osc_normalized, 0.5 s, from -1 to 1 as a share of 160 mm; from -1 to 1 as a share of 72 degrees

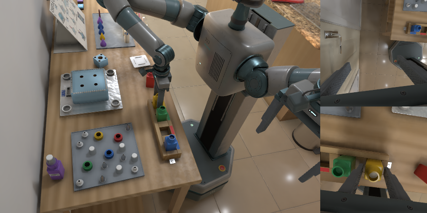R 365 -26 926, 0 0 -100, -23 -97 0, 56. L 348 523 1304, 0 0 -100, 0 -100 0, 128. Base. Camera 768 632 1767, -35 -55 -75, -89 45 9

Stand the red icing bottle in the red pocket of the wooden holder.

[0.031, -0.154, 0.539, 0.000, 0.000, 0.000, 0.12, 0.000, 0.000, 0.000, 0.000, 0.000, 0.000, -1.00, 0.000, 0.000, 0.000]
